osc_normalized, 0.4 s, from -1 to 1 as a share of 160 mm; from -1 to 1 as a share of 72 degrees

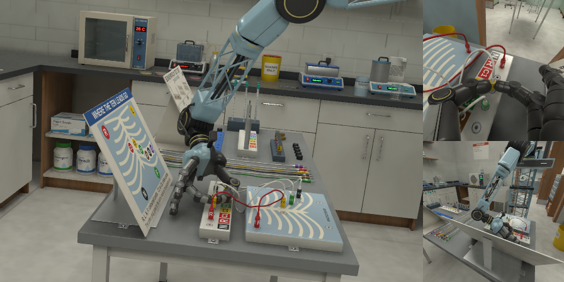R 697 -69 849, -11 86 -50, 99 13 1, 3, tips 0 -16 159, 30 95 176, 0 11 162, -30 94 176. Camera 907 1138 1298, -15 -96 -24, -99 13 9

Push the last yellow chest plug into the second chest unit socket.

[0.001, -0.009, -0.027, 0.000, 0.000, 0.001, 1.00, 0.000, 0.000, 0.000, 0.000, 0.000, 0.000, 0.000, 0.000, 0.000, 0.000, 0.000, 0.000]
